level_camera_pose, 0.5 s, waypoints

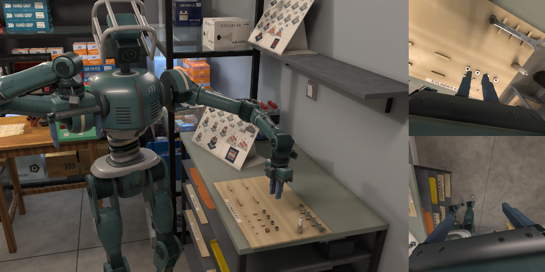R -354 424 960, 0 100 0, -82 0 -57, 110. L 273 734 1174, -2 100 0, 45 1 -89, 24. Base. Camera 842, 0 40 92, 100 -1 0
R411606490500600500418500443110 L568683543498600500545501411024 B500500500

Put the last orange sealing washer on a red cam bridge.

R412606490500600500418500443110 L561694518500600499545499411024 B499500500
